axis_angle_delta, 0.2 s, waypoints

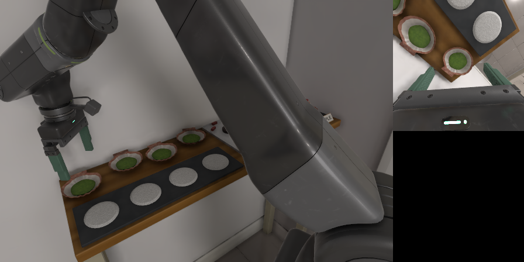R 651 68 101, -1 0 -100, -54 84 0, 110. Base. Camera 104 265 443, 54 -68 -49, -80 -60 -6

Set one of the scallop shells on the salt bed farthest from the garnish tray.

position: 0.5 0.3 -2.4; rotation: -0.04 -0.06 1.00 3.7
base: 0.0 0.0 0.0
